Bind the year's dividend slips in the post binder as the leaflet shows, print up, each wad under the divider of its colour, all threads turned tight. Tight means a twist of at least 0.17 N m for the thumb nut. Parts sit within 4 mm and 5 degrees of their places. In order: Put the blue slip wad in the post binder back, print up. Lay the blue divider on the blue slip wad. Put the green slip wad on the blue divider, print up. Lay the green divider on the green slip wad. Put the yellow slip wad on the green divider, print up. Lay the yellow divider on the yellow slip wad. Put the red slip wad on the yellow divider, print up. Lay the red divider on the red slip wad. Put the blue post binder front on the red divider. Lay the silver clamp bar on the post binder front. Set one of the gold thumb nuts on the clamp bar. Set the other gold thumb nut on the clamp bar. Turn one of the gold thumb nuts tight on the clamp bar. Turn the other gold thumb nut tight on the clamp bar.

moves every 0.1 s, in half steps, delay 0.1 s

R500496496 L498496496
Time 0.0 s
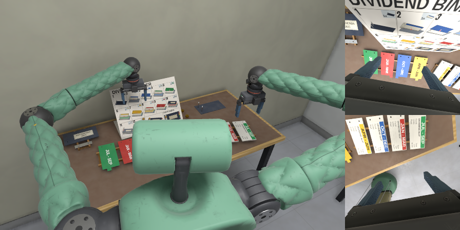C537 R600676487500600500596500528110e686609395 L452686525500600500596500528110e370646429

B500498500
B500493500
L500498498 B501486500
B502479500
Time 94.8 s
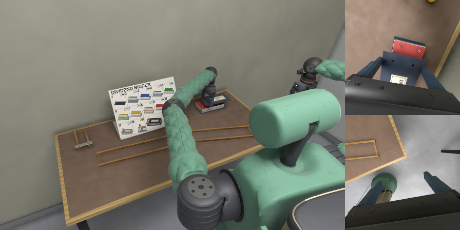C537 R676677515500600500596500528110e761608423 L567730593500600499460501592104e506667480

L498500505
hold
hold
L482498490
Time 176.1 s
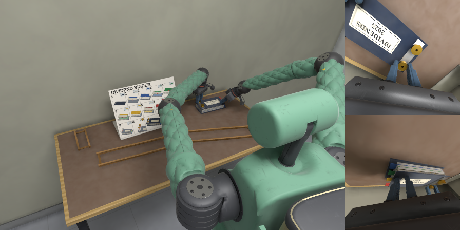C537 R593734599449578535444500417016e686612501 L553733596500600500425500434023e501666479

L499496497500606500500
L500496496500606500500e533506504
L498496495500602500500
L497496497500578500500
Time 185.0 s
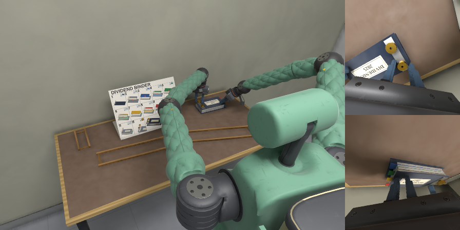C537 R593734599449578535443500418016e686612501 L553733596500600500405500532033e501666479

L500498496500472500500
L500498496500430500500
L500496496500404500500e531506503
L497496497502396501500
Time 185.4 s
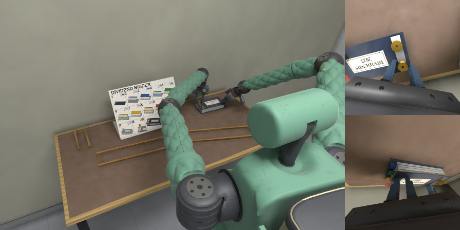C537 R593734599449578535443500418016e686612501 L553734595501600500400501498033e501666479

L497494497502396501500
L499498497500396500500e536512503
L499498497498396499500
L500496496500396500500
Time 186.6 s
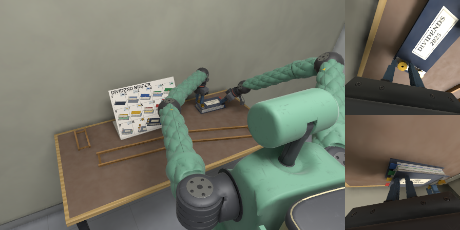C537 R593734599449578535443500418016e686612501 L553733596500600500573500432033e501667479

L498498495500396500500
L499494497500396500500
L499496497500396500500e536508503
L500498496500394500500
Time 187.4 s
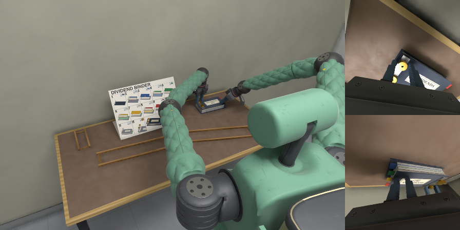C537 R593734599449578535443500418016e686612501 L553733596500600499568501574033e502668479

L497496497502394501500
L499498497502398501500e533508504
L500498496500398500500
L499496497501396498500
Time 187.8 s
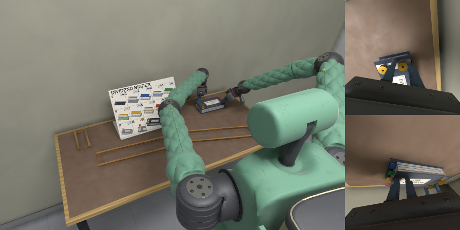C537 R593734599449578535443500418016e686612501 L553733596500600500495500600033e501668479

L499498497500394500500e534510502
L498498495500396500500
L500494496500422500500
L499496497500466500500
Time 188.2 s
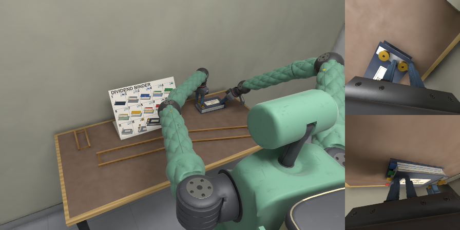C537 R593734599449578535443500418016e686613501 L553734595500600500427500569033e501669479

hold
hold
L497496497500500500485
hold
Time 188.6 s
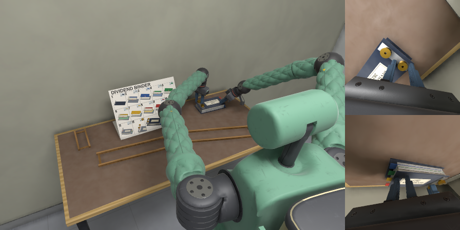C537 R593734599449578535443500418016e686613501 L553734596500600499422500563033e502669479

hold
hold
hold
L500496496502528501494
L500496496500570500500e534502502
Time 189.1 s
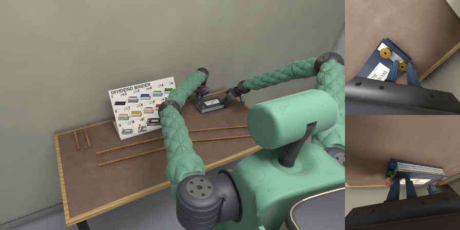C537 R593734599449578535443500418016e686613501 L553733596500600500424500564023e502669479

L500496496500596500500
L500496496500606500500
L500496496500606500500e533504504
L500496496500604500500
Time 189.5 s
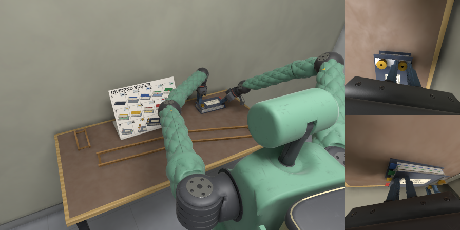C537 R593734599449578535444500417016e686612501 L553733596500600500485500599023e501669479

L500496496500604500500
L500496496498604499500e538504503
L500496496498604499500
L500496496500606500500
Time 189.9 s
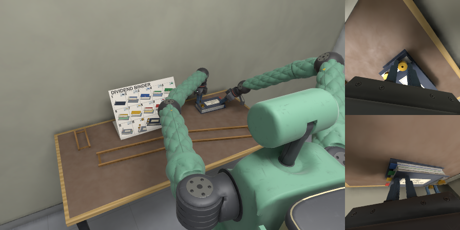C537 R593734599449578535444500417016e686612501 L553734596500600500559500581023e501668479

L500496496500604500500e536504507
L498496495498606499500
L500496496500606500500
L499496497500604500500e537508505
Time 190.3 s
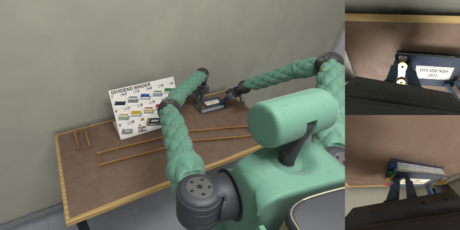C537 R593734599449578535444500417016e686612501 L553734596500600500599500515023e501667479

L499496497500606500500
L497496497500606500500e534502506
L497496497500606500500
L497496497500604500500
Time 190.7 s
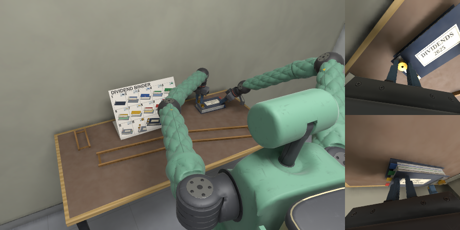C537 R593734599449578535444500417016e686613501 L553734596500600500586500448023e501667479

L497496497500604500500
L497496497500604500500e536502507
L497496497500604500500
L497496497500604500500
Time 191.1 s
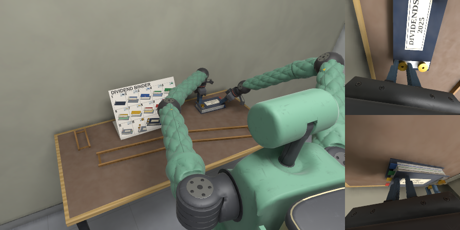C537 R593734599449578535444500417016e686613501 L553734596500600500514500401023e501666479

L497496497500604500500
L499496497500604500500e539506506
L499496497500606500500
L499496497500606500500
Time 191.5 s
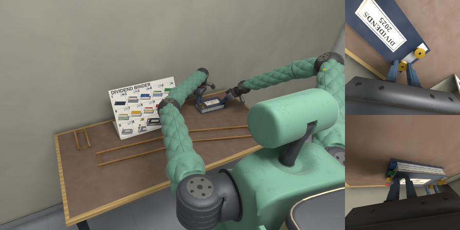C537 R593734599449578535444500417016e686613501 L553734596500600500439500420023e501666479

L497496497500604500500e535506504
L497496497500604500500
L497496497500604500500
L499496497500604500500e536510503
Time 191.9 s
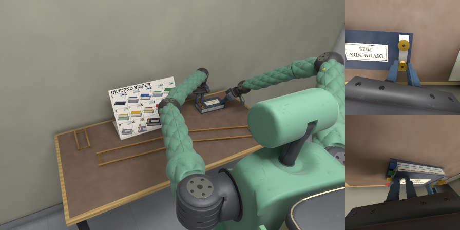C537 R593734599449578535444500417016e686612501 L553734596500600500401500487023e501666479

L499496497500578500500
L499496497500534500500
hold
hold
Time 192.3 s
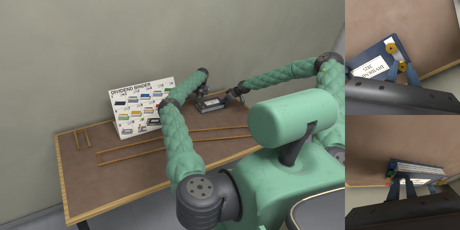C537 R593734599449578535443500418016e686612501 L553734596500600500405500532023e501666479

L499496497500500500510
hold
hold
hold
L500498496500490500500
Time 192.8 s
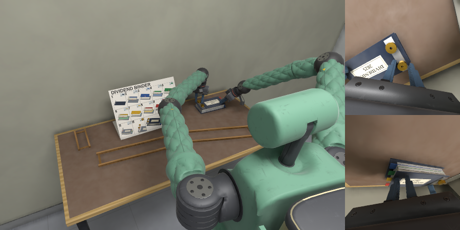C537 R593734599449578535443500418016e686612501 L553734596500600500405500532033e502666479

L498498495500452500500e531508503
L498496495500414500500
L499494497500400500500
L500498496500396500500e535510504
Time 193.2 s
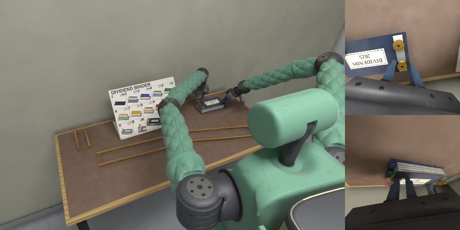C537 R593734599449578535443500418016e686612501 L553733596500600500400500498033e501666479

L500498496502394501500
L497496497502394501500
L499498497500398500500e538510503
L499498497500396500500
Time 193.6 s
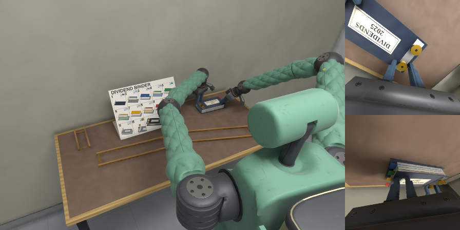C537 R593734599449578535443500418016e686612501 L553734595500600500439500421033e501666479

L499494497500396500500
L498496495500396500500e531510503
L498496495500396500500
L499496497500394500500
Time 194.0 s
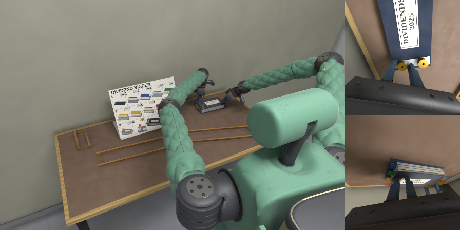C537 R593734599449578535443500418016e686612501 L553734595500600500502500400033e501667479

L499498497500396500500e536508503
L499496497500396500500
L497494497500396500500
L500498496500394500500e534512502
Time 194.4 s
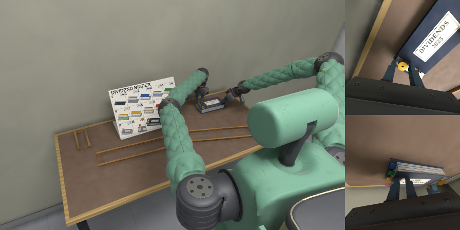C537 R593734599449578535443500418016e686612501 L553733596500600500579500439033e501666479

L500498496500396500500
L499496497500396500500
L499498497500396500500e536508503
L500498496502394501500
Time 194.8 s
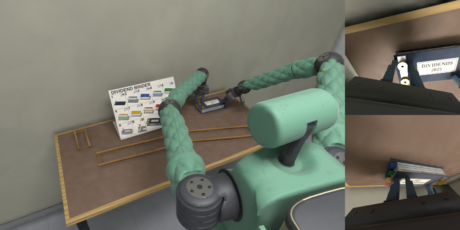C537 R593734599449578535443500418016e686612501 L553734596500600499599500513033e502668479

L500494496502394501500
L497496497500396500500e534508502
L497498497500394500500
L499496497500398500500
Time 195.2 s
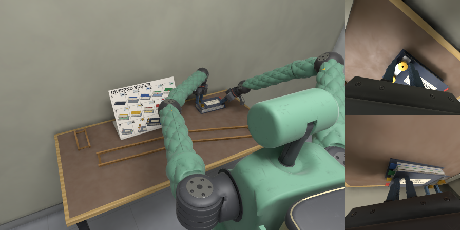C537 R593734599449578535443500418016e686612501 L553734596500600500560501580033e501667479

L500498496501396498500e531510505
L500498496500396500500
L497496497500398500500
L500496496502396501500
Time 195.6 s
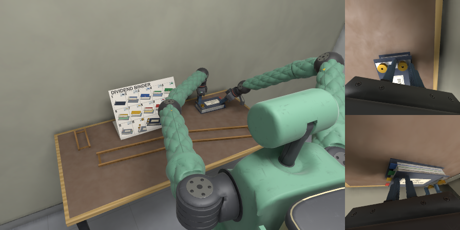C537 R593734599449578535443500418016e686612501 L553734596500600499495501600033e502668479

L499496497502394501500e531508503
L499498497500404500500
L497496497500442500500
L500498496500480500500
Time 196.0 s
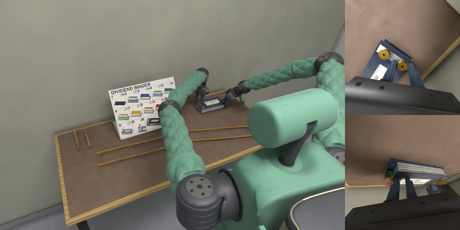C537 R593734599449578535443500418016e686612501 L553734596500600500424500565033e502669479

hold
hold
L497496497500502500480
hold
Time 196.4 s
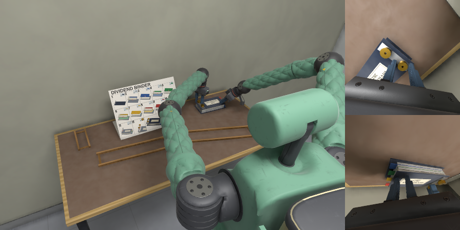C537 R593734599449578535443500418016e686612501 L553734596500600500422500563033e502669479

hold
hold
L500496496500510500500
L500496496500548500500
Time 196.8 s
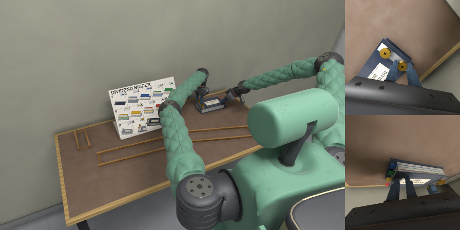C537 R593734599449578535443500418016e686612501 L553734596500600500423500564024e502669479

L500496496500588500500e533500504
L500496496501604498500
L500496496501608498500
L500496496500610500500e535504504
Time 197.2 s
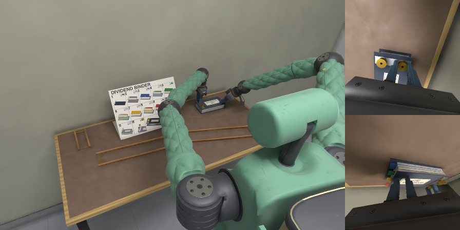C537 R593734599449578535444500417016e686612501 L553734596500600500476500597024e501668479

L500496496500608500500
L500496496500608500500
L500496496500610500500e533504504
L500496496500608500500
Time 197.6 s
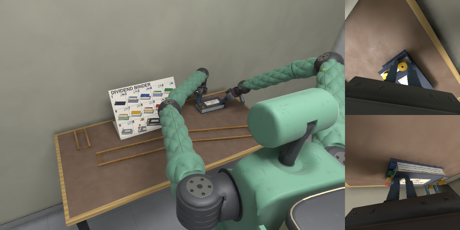C537 R593734599449578535444500417016e686612501 L553734596500600500555500584024e501668479

L500496496500608500500
L500496496500608500500e533506504
L498496495500610500500
L498496495498608499500
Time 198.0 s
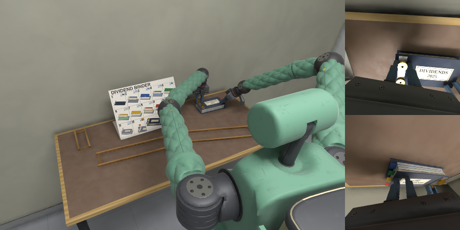C537 R593734599449578535444500417016e686612501 L553734596500600500599500517024e501667479

L498496495498606499500e537504505
L500496496500608500500
L498496495500608500500
L497496497500610500500e535506504
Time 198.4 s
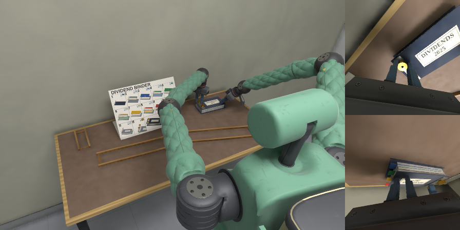C537 R593734599449578535444500417016e686613501 L553734596500600500581500441024e501667479

L497496497500610500500
L497496497500608500500
L497496497500610500500e535506504
L497496497500610500500
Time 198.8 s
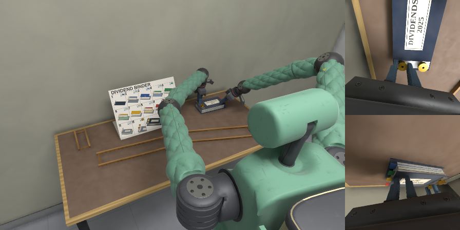C537 R593734599449578535444500417016e686613501 L553734596500600500513500401024e501667479

L497496497500612500500
L497496497500608500500e535506504
L499496497500610500500
L500496496500610500500
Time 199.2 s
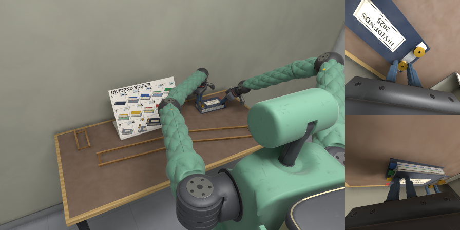C537 R593734599449578535444500417016e686612501 L553734596500600500444500417024e501666479

L500496496500608500500e535506504
L500496496500610500500
L500496496500598500500
L498496495500560500500
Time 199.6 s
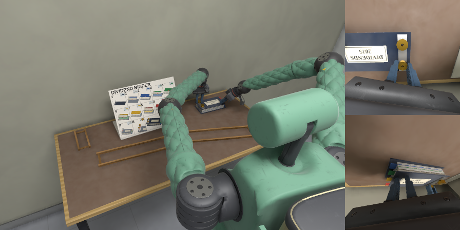C537 R593734599449578535444500417016e686612501 L553734596500600500401500484022e501666479

hold
hold
L498496495500506500500
L500496496500528500500
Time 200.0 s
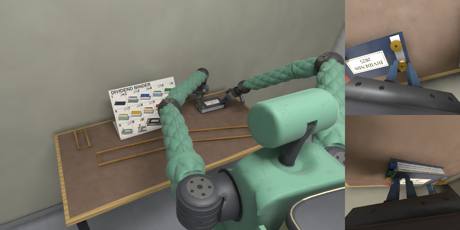C537 R593734599449578535444500417016e686612501 L553734596500600500400500510023e501666479

L499496497500546500500e536506503
L499496497500534500500
L499496497500514500500
hold
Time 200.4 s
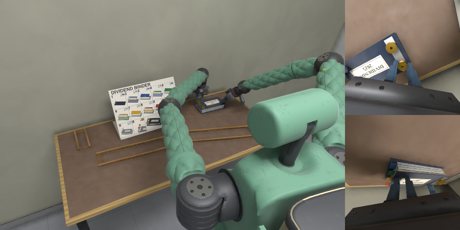C537 R593734599449578535444500417016e686612501 L553734596500600500405500531024e501666479

L498496495
hold
hold
L498496495500500500510
L498496495500500500509
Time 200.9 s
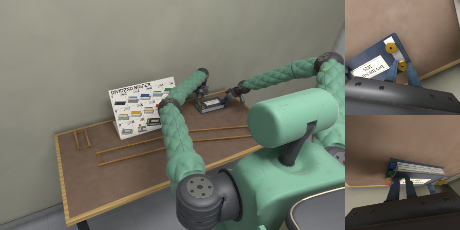C537 R593734599449578535444500417016e686612501 L553734596500600500405500532024e501666479

hold
hold
R502504496 L499494497
R503490493 L499478497
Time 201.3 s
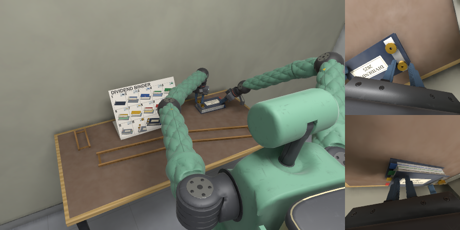C537 R593734599449578535444500417016e686613501 L553734595500600500405500532033e501666479

R508472491499500497509 L500454496500500500510
R518444484499500497500 L501426487e515470505
R526424474497500497530e531478479 L504404476501500498529e500460504
R540418467496500494500e535474474 L506398466e493460501
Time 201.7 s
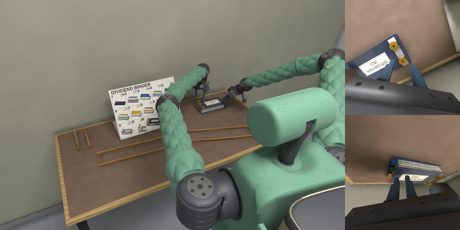C537 R596727597450579534443500418026e688607499 L553723595500600500405500532053e499661479

R549422463495500491526e530466472 L508410462500500500508
R546428465493498490500 L509430469
R542438468493500490507 L505452478
R532454477496500494500 L503478488
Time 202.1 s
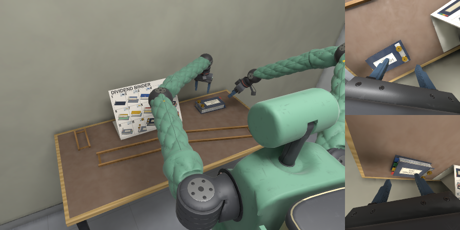C537 R606711589454583531444500417070e696595489 L555705588500600500405500532070e491651478

R520466485498500495500
R511484490
hold
R497496497
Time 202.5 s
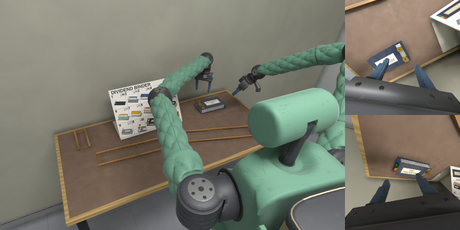C537 R610706587457585530443500418070e699589485 L555704587500600500405500532070e490650477

hold
hold
hold
hold
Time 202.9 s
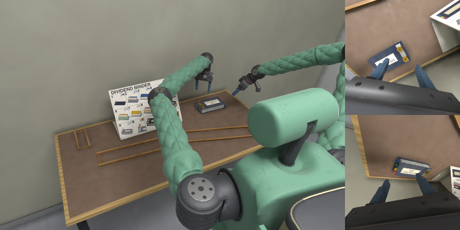C537 R610706587457585530443500418070e699589484 L555704587500600500405500532070e490650477

R497496497
hold
hold
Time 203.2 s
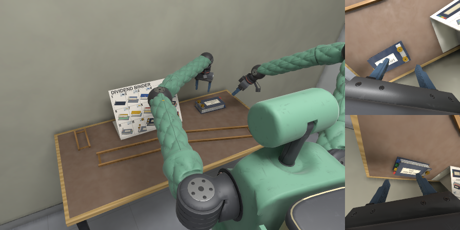C537 R610706587457585530443500418070e699589484 L555704587500600500405500532070e490650477

hold
hold
hold
hold
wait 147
done
